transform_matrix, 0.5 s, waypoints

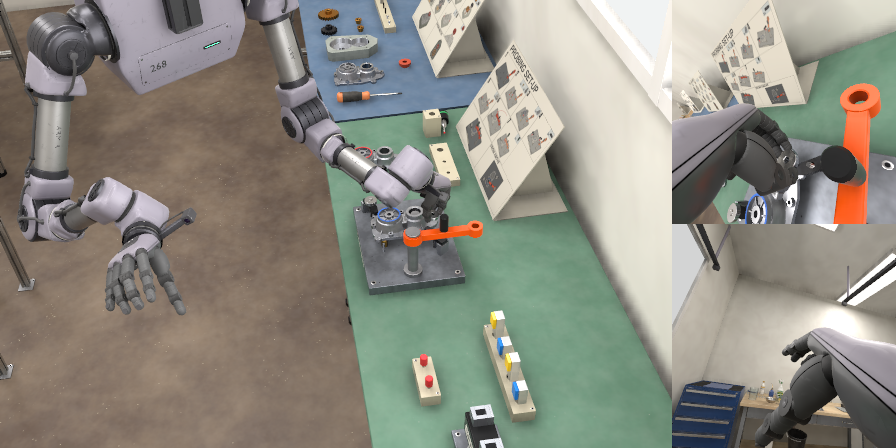R 569 -331 465, 88 -15 -44, 31 -50 80, 96, tips 15 -12 123, 26 105 124, 5 106 125, -16 106 122, -40 102 103. L 393 385 124, -8 -7 -99, 28 -96 4, 22, tips 15 -28 124, 22 -65 125, 5 -63 125, -12 -43 56, -28 -40 51. Base. Camera 1423 -562 1333, -63 41 -66, 60 80 -7
right matrix: 0.346 0.315 0.884 0.569 0.851 -0.503 -0.153 -0.331 0.396 0.805 -0.441 0.465; gripper: 0.096; thumb: 0.015 -0.012 0.123; index: 0.026 0.105 0.124; middle: 0.005 0.106 0.125; ring: -0.016 0.106 0.122; little: -0.040 0.102 0.103
left matrix: 0.957 0.277 -0.085 0.393 0.272 -0.960 -0.070 0.385 -0.100 0.044 -0.994 0.124; gripper: 0.022; thumb: 0.015 -0.028 0.124; index: 0.022 -0.065 0.125; middle: 0.005 -0.063 0.125; ring: -0.012 -0.043 0.056; little: -0.028 -0.040 0.051
base: 0.000 0.000 0.000

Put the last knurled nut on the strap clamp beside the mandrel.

right matrix: 0.343 0.317 0.884 0.569 0.851 -0.503 -0.150 -0.331 0.398 0.804 -0.442 0.465
left matrix: 0.925 0.380 0.002 0.404 0.380 -0.925 -0.002 0.382 0.001 0.003 -1.000 0.112; gripper: 0.007; thumb: 0.017 -0.046 0.119; index: 0.021 -0.055 0.122; middle: 0.005 -0.055 0.121; ring: -0.012 -0.044 0.056; little: -0.027 -0.040 0.051
